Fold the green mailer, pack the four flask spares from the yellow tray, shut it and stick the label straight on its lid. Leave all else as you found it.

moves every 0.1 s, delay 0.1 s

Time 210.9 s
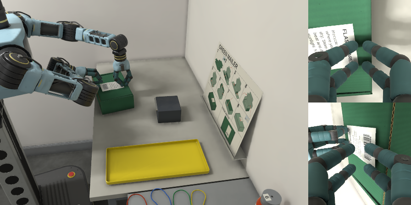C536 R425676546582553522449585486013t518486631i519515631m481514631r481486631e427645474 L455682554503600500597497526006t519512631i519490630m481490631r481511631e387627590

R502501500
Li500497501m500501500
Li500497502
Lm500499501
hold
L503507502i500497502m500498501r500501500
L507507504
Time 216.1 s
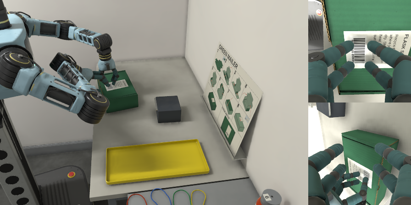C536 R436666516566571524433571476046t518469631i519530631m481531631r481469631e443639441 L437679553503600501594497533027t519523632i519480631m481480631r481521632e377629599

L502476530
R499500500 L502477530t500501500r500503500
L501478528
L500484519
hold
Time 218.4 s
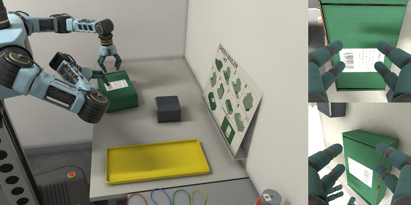C536 R436665516567571524433571476047t518468631i519531631m481532631r481468631e443639442 L438668567503600501594497533047t519532631i519468631m481468631r481532631e372623605

done
